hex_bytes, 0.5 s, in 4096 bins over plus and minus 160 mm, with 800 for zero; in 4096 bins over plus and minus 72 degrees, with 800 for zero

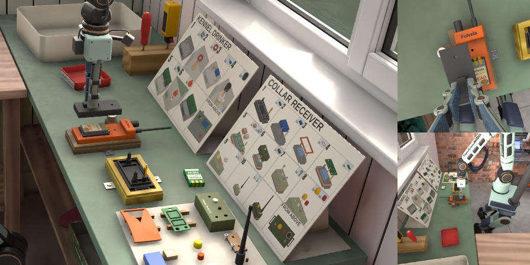R -173 764 1485, 0 100 0, 40 0 -92, 16. Base. Camera 1697, 6 49 87, 99 -13 0

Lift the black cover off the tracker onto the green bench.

7E73D88DC800800800EF6800800800
